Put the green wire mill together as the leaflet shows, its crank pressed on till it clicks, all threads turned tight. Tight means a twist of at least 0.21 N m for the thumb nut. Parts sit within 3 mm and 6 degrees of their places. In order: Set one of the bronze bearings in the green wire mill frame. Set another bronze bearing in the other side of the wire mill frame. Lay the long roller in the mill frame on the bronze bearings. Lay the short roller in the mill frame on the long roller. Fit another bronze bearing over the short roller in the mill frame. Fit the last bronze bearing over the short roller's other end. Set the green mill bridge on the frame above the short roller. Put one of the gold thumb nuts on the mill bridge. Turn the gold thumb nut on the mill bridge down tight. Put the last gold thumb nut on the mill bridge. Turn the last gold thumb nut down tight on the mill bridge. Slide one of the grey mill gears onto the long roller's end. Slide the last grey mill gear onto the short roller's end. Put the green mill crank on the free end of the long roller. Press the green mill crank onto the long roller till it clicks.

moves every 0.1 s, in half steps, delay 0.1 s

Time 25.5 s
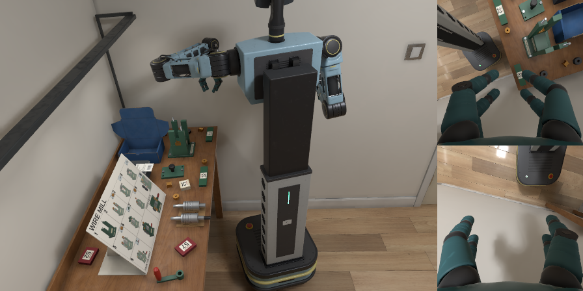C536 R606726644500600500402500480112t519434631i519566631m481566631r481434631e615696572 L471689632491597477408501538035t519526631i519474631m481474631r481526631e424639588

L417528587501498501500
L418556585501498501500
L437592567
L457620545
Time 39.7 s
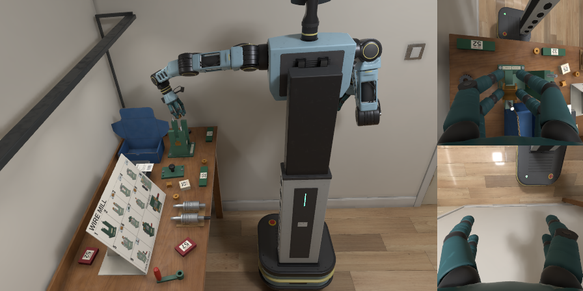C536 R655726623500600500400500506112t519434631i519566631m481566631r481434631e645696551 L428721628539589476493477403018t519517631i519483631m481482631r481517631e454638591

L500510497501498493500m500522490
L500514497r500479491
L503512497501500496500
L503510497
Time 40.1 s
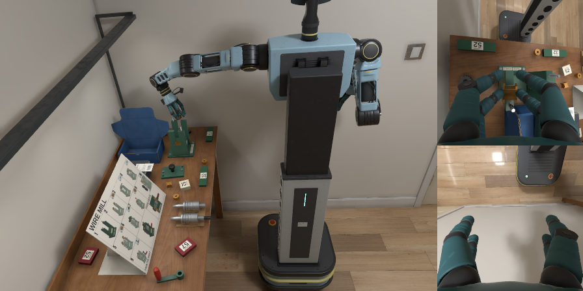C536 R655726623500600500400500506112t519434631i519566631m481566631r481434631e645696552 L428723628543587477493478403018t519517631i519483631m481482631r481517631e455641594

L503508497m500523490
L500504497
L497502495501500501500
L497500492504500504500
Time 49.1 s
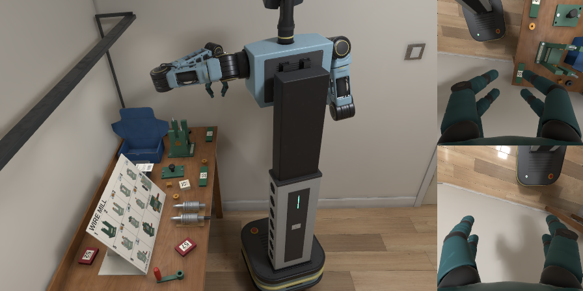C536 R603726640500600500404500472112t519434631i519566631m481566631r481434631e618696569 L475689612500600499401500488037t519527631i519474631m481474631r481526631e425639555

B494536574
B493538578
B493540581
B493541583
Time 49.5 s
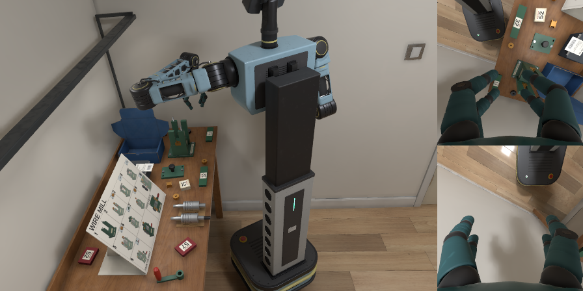C536 R568726641500600500413500451112t519434631i519566631m481566631r481434631e598696575 L448689585500600499406500466037t519527631i519474631m481474631r481526631e413639518

B493542585
B492543587
B492543589
L503498497 B492543589
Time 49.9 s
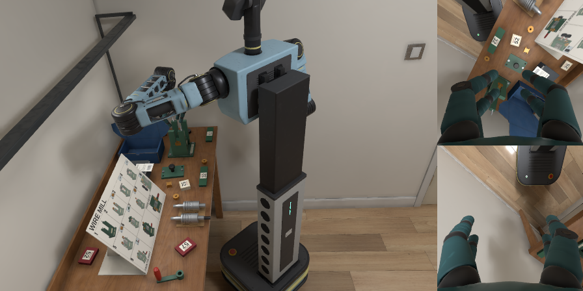C536 R528726633500600500428500431112t519434631i519566631m481566631r481434631e575696576 L427689549500600499417500444037t519527631i519474631m481474631r481526631e409639475

B492544589
B492544589
B492544589
B492543588
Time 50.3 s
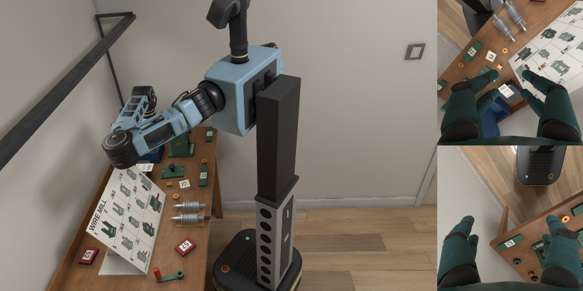C536 R492726614500600500448500415112t519434631i519566631m481566631r481434631e551696572 L415689507500600500435500424037t519527631i519474631m481474631r481526631e417639431

B492542586
B492541584
B493540582
B493539579
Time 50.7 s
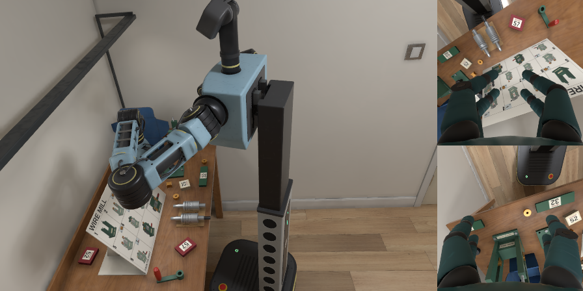C536 R463726588500600500470500404112t519434631i519566631m481566631r481434631e530696561 L415689466500600500455500411037t519527631i519474631m481474631r481526631e435639393

B494537576
B494536573
B494534569
B495532564
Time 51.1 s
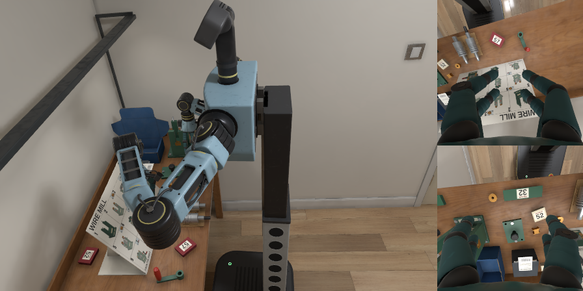C536 R445726564500600500489500401112t519434631i519566631m481566631r481434631e518696552 L421689435500600500473500404037t519527631i519474631m481474631r481526631e452639370

B495529559
B496527555
B496524550
B497522544
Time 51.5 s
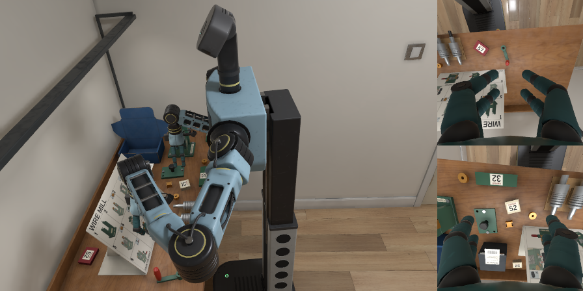C536 R433726537500600500508500400112t519434631i519566631m481566631r481434631e505696537 L433689406500600500491500400037t519527631i519474631m481474631r481526631e479639345

B497519538
B498516533
B499513527
B499510521
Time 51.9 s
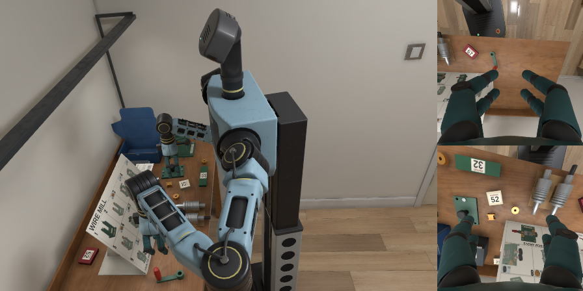C536 R428726522500600500518500402112t519434631i519566631m481566631r481434631e500696530 L441689391500600500501500400037t519527631i519474631m481474631r481526631e493639336

B499507514
B499504508
hold
hold
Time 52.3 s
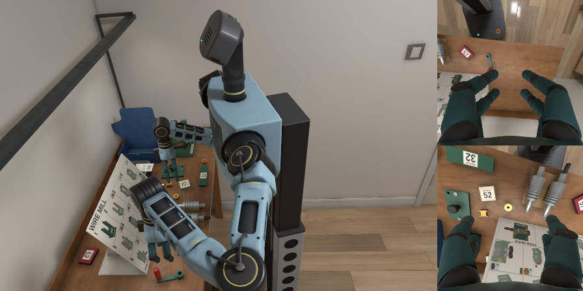C536 R427726518500600500520500402112t519434631i519566631m481566631r481434631e499696527 L444689387500600500504500400037t519527631i519474631m481474631r481526631e497639334

hold
hold
hold
hold
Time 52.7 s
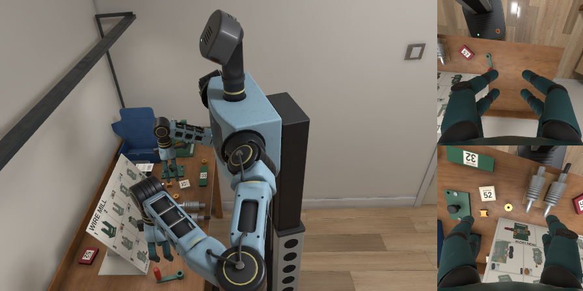C536 R427726518500600500520500402112t519434631i519566631m481566631r481434631e499696527 L444689388500600500504500400037t519527631i519474631m481474631r481526631e497639334

hold
hold
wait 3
R510500482500502500500t500509500i500491500m500491500r500509500
R522500461500506500500t500512500i500488500m500488500r500512500
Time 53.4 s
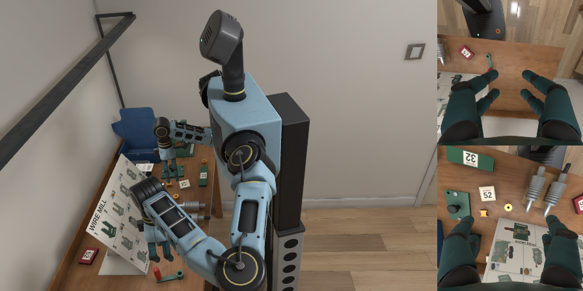C536 R427726518500600500520500402112t519436631i519564631m481564631r481436631e499696527 L444689388500600500504500400037t519527631i519474631m481474631r481526631e497639334

R538500427500510500500t500511500i500489500m500489500r500511500
R550504402500512500500t500511499i500490499m500490499r500510499
R557518385500516500500t500511500i500489500m500489500r500511500e548488452
R559540383500518500500t500511500i500489500m500489500r500511500e552484450
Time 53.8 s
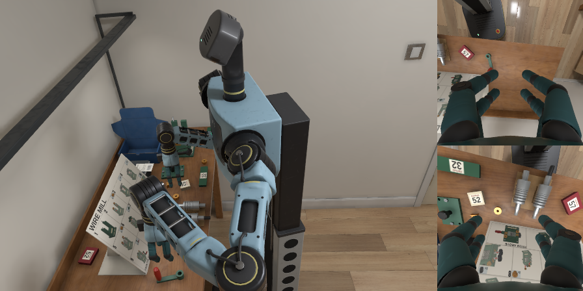C536 R433727506500600501515501401086t519449631i519552631m481552631r481448631e503695524 L444689388500600500504500400037t519527631i519474631m481474631r481526631e497639334

R554572398497520500500t500512500i500488500m500488500r500512500e554482457
R544600418497520500500t500510500i500489500m500489500r500511500e546482469
R535616440497518500500t500505500i500496500m500496500r500504500e535486475
R527616455497516500500t500503500i500495500m500495500r500505500
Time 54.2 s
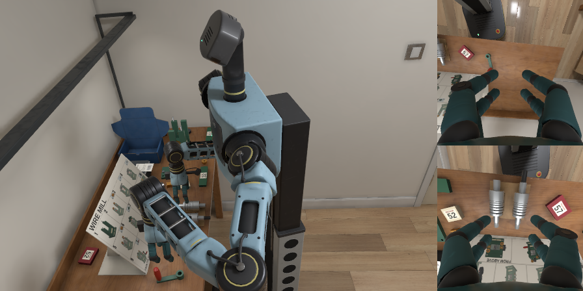C536 R441739489500600501503501400060t519463631i519539631m481539631r481461631e511692516 L444689387500600500504500400037t519527631i519474631m481474631r481526631e497640334

R522598469497514500500t500503500i500495500m500495500r500505500
R516572479499510501500t500513498i500480497m500480497r500520497
R509542490t500505499i500494499m500494499r500506499
Rt500498500i500502500m500502500r500498500
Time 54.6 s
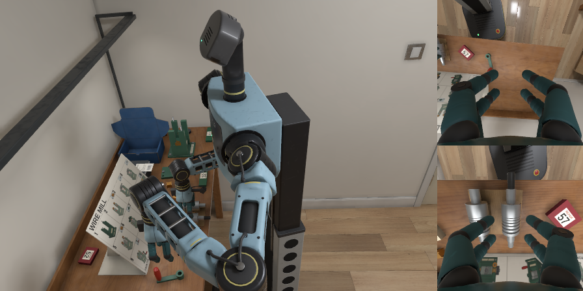C536 R444755483500600500496500400043t519470630i519529631m481529631r481471631e514691513 L444689388500600500504500400037t519527631i519474631m481474631r481526631e497640334

hold
hold
hold
hold
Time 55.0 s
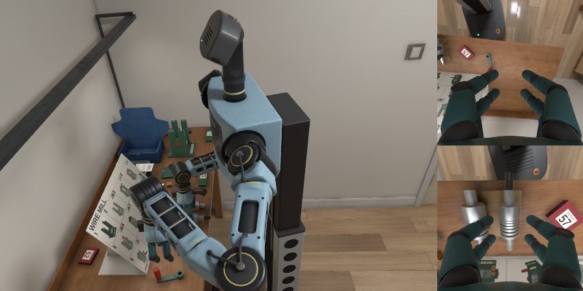C536 R444756483500600500495500400053t519466631i519535631m481535631r481465631e514691513 L444689388500600500504500400037t519527631i519474631m481474631r481526631e497640334

hold
hold
R503500503
hold
R503500505
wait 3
R501498501
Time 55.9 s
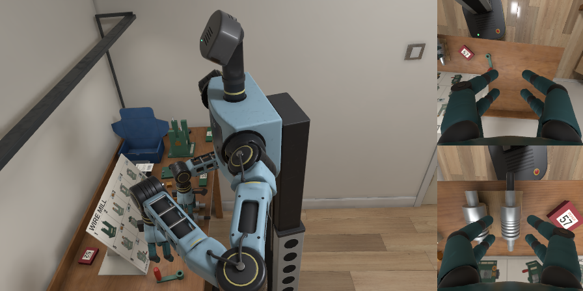C536 R445756483500600500495500400053t519465631i519535631m481535631r481465631e514691514 L444689388500600500504500400037t519527631i519474631m481474631r481526631e497640334

hold
R501506501
R501522501499502499500
R500534500
R500540500
R501538501
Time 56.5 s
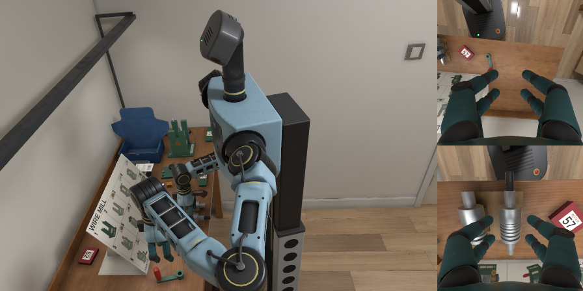C536 R444760483501600500495500400053t519465631i519535631m481535631r481465631e513692513 L444689388500600500504500400037t519527631i519474631m481474631r481526631e497640334

R502534504
R502526504
hold
hold
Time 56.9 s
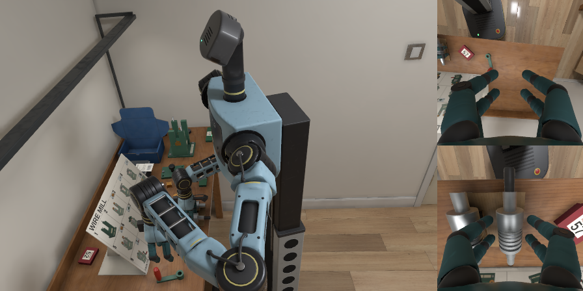C536 R444765483501600500495500400053t519465631i519535631m481535631r481465631e512692514 L444689388500600500504500400037t519527631i519474631m481474631r481526631e497640334

hold
Rt500511500i500489500m500489500r500511500
Rt500508499i500488498m500488498r500512498
Rt500504500i500496500m500496500r500504500
Ri500499500m500499500r500501500
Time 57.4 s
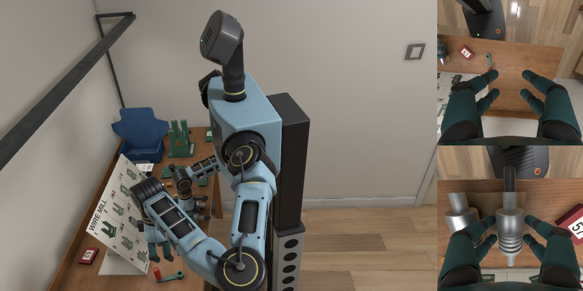C536 R444766483500600500495500400041t519472631i519529631m481529631r481471631e512692514 L444689388500600500504500400037t519527631i519474631m481474631r481526631e497640334

Rt500513497i500481495m500481495r500518495
Rt500525491i500464485m500464485r500536485
Rt500532486i500454475m500454475r500546475
Rr500544475
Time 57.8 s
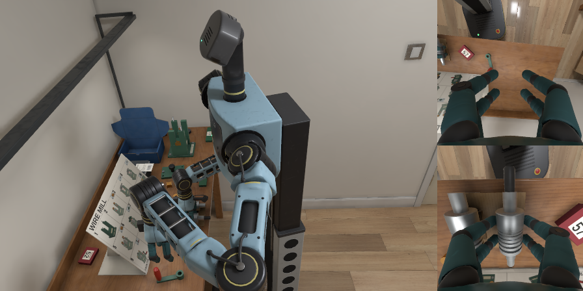C536 R444766483501600500495500400036t519474630i519527631m481527631r481474631e512692514 L444689388500600500504500400037t519527631i519474631m481474631r481526631e497640334

hold
Ri500455474
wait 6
R501476501
R500456503
R494434513500506500500e511492494
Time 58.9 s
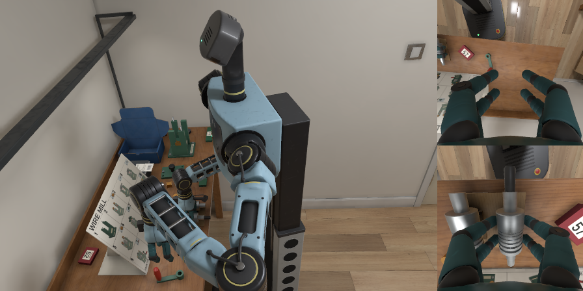C536 R444765483501600500495500400036t519475630i519527631m481527631r481475631e512692514 L444689388501600500504500400037t519527631i519474631m481474631r481526631e497640334

R485426532500516500500e509494492
R469414561500530500500e501498490
R455412589500542500500e488506492
R448414609500548500500e478510494
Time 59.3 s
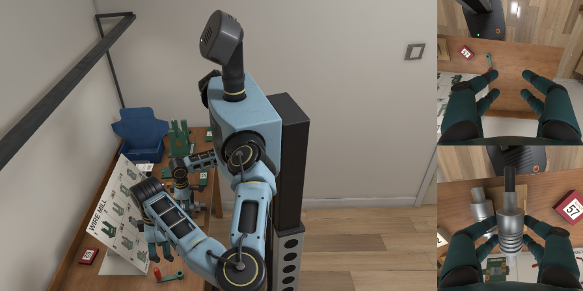C536 R440751491501600499481500402036t519475630i519527631m481527631r481475631e513691513 L444689388500600500504500400037t519527631i519474631m481474631r481526631e497639334

R452420620501548501500e472512499
R466426628501542501500
R482432634501534501500
R499438639501524501500
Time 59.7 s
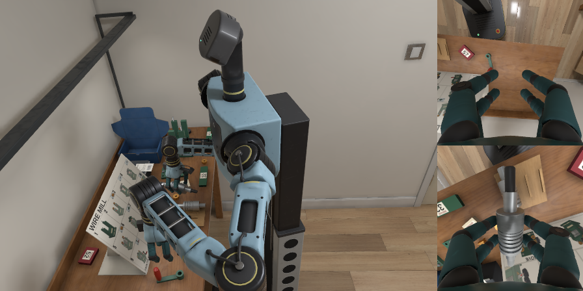C536 R433739512500600499457499410036t519475630i519527631m481527631r481475631e509693514 L444689388501600500504500400037t519527631i519474631m481474631r481526631e497639334

R512444642501518501500
R519448643503520500500
R522448643503528500500e486504533
R521446642503544500500e472508526
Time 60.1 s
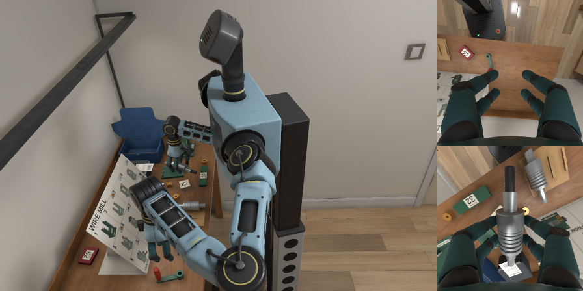C536 R435731533500600499448499415036t519475630i519527631m481527631r481475631e509693519 L444688388500600500504500400037t519527631i519474631m481474631r481526631e497639334

R518444639503560500500e467508537
R515446634503576500500t500529488m500455474e479496580
R511446625503586500500e495480614
R509448613503592500500e505468620
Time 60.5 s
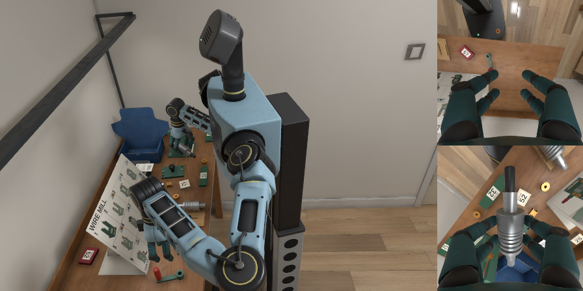C536 R438722558500600499418500443036t519475630i519527631m481527631r481475631e505693531 L444689388501600500504500400037t519527631i519474631m481474631r481526631e497639334

R507448603501592501500e502464606
R505452596501592501500e498464589
R504454589501592501500e494466575
R502458582503594500500e489468563
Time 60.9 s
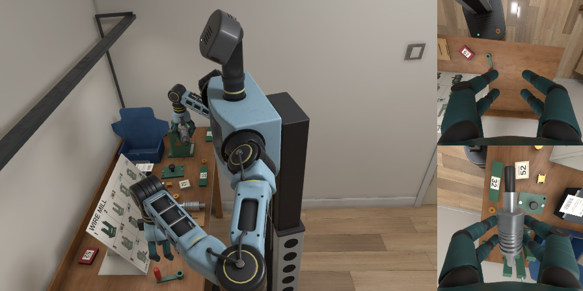C536 R439716573500600499401500487036t519475630i519527631m481527631r481475631e505689544 L444688388500600500504500400037t519527631i519474631m481474631r481526631e497639334

R500462575503594500500e486472552
R498468568501594501500e483478543
R496474561501592501500e482482538
R495480554501592501500e488478538
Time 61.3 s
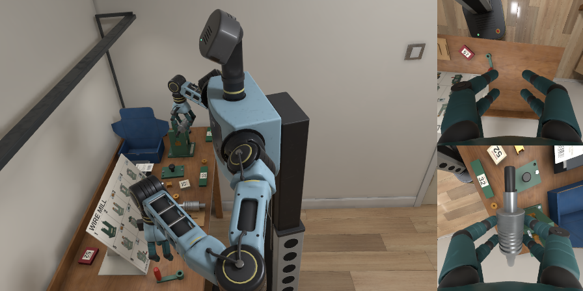C536 R438711588500600500412500547036t519475630i519527631m481527631r481475631e502683555 L444688388501600500504500400037t519527631i519474631m481474631r481526631e497639334

R493484547501592501500e494470540
R491490540501592501500e498464541
R488494535501594501500e501462541
R486496531500594500500e501462541
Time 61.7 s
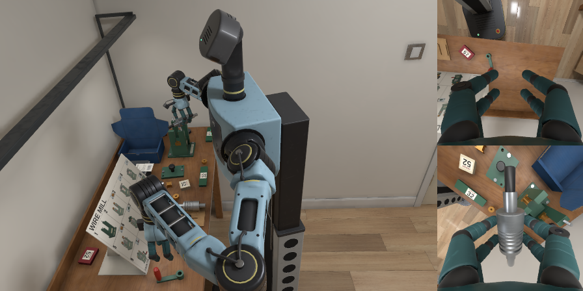C536 R436710595500600500442500582036t519475630i519527631m481527631r481475631e501680560 L444688388500600500504500400037t519527631i519474631m481474631r481526631e497639334

R484498526500594500500e499460540
R484500526501592501500e499458540
R484500526503592500500e498458536
R486500525501592501500e489476525
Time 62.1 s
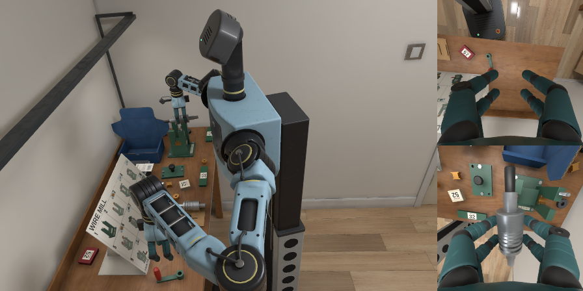C536 R433712600500600500493500600036t519475630i519527631m481527631r481475631e501673567 L444688388501600500504500400037t519527631i519474631m481474631r481526631e497639334

R486500525501592501500e477494511
R486500525501592501500e469510502
R483500525501592501500e463514496
R483500525501594501500e460514497
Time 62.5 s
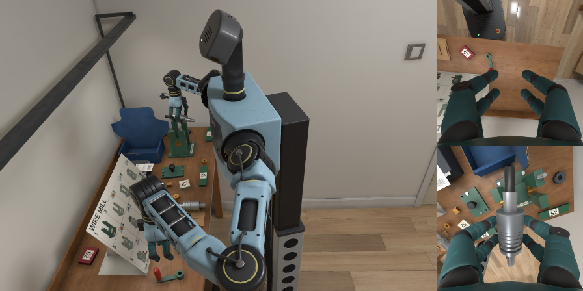C536 R430713605500600500546500589036t519475630i519527631m481527631r481475631e498671570 L444688388500600500504500400037t519527631i519474631m481474631r481526631e497639334

R484500524501594501500e460514497
R486500525500594500500e460512497
R486500525500592500500
R484500526501592501500
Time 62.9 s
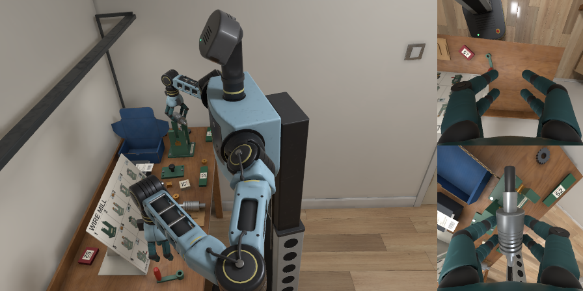C536 R427715610500600500585500552036t519475630i519527631m481527631r481475631e491674569 L444688388501600500504500400037t519527631i519474631m481474631r481526631e497639334

R484502524503590500500
R488510519503576500500
R491522513501558499500
R496532507500534500500
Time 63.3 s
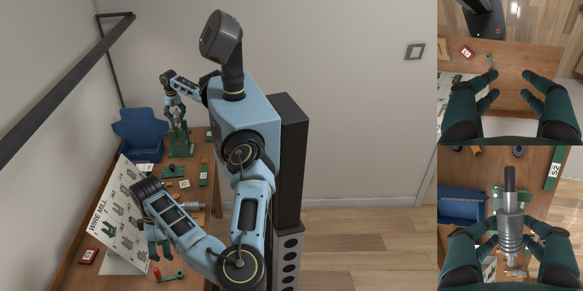C536 R424717614501600500600499505036t519475630i519527631m481527631r481475631e484675568 L444688388500600500504500400037t519527631i519474631m481474631r481526631e497639334

R500532503
R504520498501504501500
R504506496
hold
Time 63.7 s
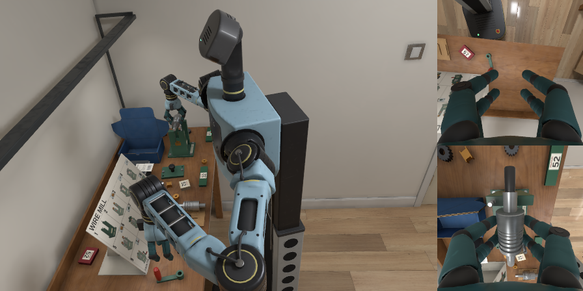C536 R423724615501600500600499494036t519475630i519527631m481527631r481475631e482677566 L444688388501600500504500400037t519527631i519474631m481474631r481526631e497639334

hold
hold
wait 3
R504490496
R505488494
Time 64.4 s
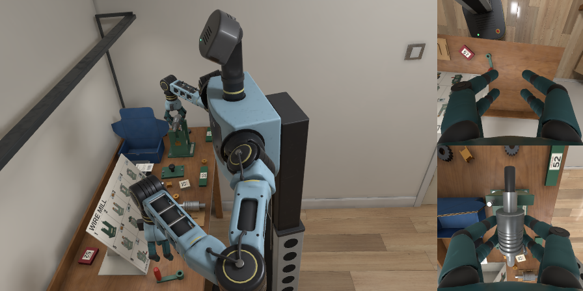C536 R423724615501600501600499495036t519475630i519527631m481527631r481475631e482677566 L444688388501600500504500400037t519527631i519474631m481474631r481526631e497639334

hold
R504490496
hold
hold
R503506494
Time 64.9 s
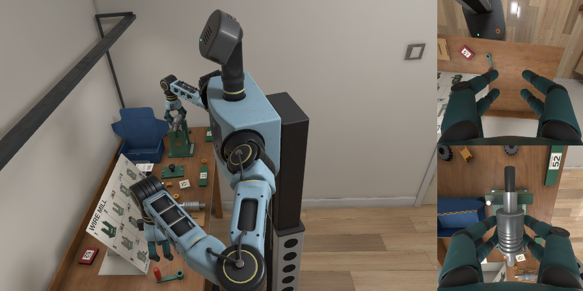C536 R424723615501600501600499495036t519475630i519527631m481527631r481475631e483677566 L444688388501600500504500400037t519527631i519474631m481474631r481526631e497639334

R502520491t500528489e504502496
R502538491e503506494
R503548494e501506493
R503554494e497508492
